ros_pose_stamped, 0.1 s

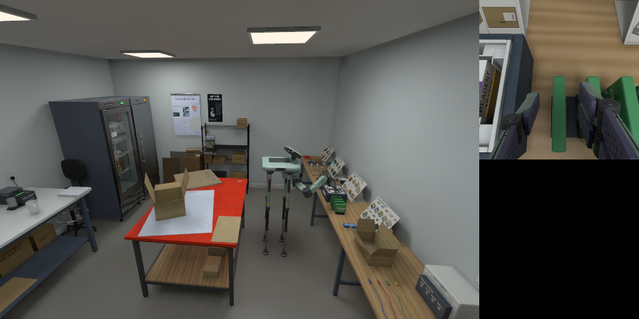R 682 -137 1007, 59 -1 -81, -2 -100 0, 44. Base. Camera -295 -2616 2255, -8 94 -33, 100 8 0
pose: {position: {x: 0.6823, y: -0.1368, z: 1.0067}, orientation: {x: 0.950, y: -0.010, z: 0.311, w: 0.003}}
gripper: {position: 0.0442}
base: {forward: 0.0000, left: 0.0000, turn_left: 0.000}

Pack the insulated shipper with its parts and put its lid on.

pose: {position: {x: 0.6823, y: -0.1368, z: 0.9907}, orientation: {x: 0.950, y: -0.010, z: 0.311, w: 0.003}}
